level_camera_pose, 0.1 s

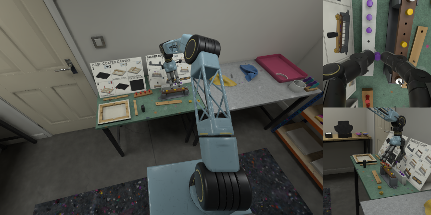R 87 805 924, 19 98 -4, 23 -8 -97, 8, tips 0 -16 177, 30 108 170, 0 16 179, -30 113 167. Camera 955, 0 80 60, 100 0 0
R522701481519598496523492403008t500500500i500500500m500500500r500500500

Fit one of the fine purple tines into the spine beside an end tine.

R518699472519598496523492403000t500505498i500503497m500493498r500503498
